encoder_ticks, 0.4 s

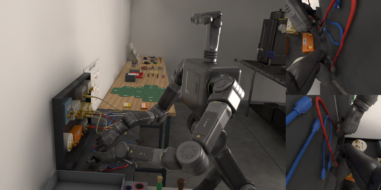R joints 21 15 -43 99 -6 -56 -23, 519 -71 845, 60 -39 -70, 53 85 -1, 0, tips 17 37 106, 19 55 108, 7 45 62, -10 42 56, -22 42 51. L joints 47 34 -74 85 22 -26 -20, 571 99 822, 71 15 -69, -22 98 -1, 0, tips 18 -38 105, 18 -57 107, 7 -43 72, -10 -40 63, -21 -39 57. Torso joints 353. Base. Camera 589 1124 1513, -23 -93 -29, -97 22 4
2286,2219,1561,3177,1981,1408,1789,0,17,37,106,19,55,108,7,45,62,-10,42,56,-22,42,51,2578,2432,1210,3020,2297,1757,1818,0,18,-38,105,18,-57,107,7,-43,72,-10,-40,63,-21,-39,57,353,0,0,2048

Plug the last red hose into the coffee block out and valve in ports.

2268,2215,1551,3228,1967,1372,1790,0,18,43,103,20,48,104,7,45,62,-10,42,56,-21,41,51,2664,2490,1183,3126,2402,1688,1788,1,18,-45,101,20,-48,103,7,-43,66,-10,-40,58,-20,-40,54,353,0,0,2048
